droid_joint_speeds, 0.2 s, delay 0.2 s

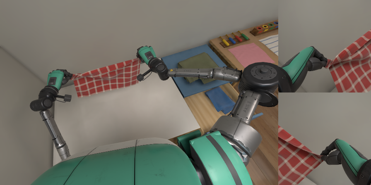R joints 108 62 -121 115 -6 -41 106, 596 -189 1174, 69 12 -72, 70 13 70, 0, tips 15 43 124, 22 50 126, 8 51 125, -13 47 122, -28 49 109. L joints 23 12 4 111 35 -59 -15, 594 207 1177, 61 -22 -76, -72 25 -65, 0, tips 15 -48 124, 22 -52 126, 5 -49 126, -12 -47 122, -28 -49 109. Torso joints 382. Base. Camera 45 -63 1714, 51 -8 -86, -30 -95 -9

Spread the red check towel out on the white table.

[-0.10, -0.07, 0.02, -0.11, -0.11, 0.02, 0.10, 1.00, 0.000, 0.000, 0.000, 0.000, 0.000, 0.000, 0.000, 0.000, 0.000, 0.000, 0.000, 0.000, 0.000, 0.000, 0.000, 0.06, -0.03, -0.35, 0.00, -1.00, -0.12, 0.82, 1.00, 0.000, 0.000, 0.000, 0.000, 0.000, 0.000, 0.000, 0.000, 0.000, 0.000, 0.000, 0.000, 0.000, 0.000, 0.000, 0.002, 0.000, 0.000, 0.00]
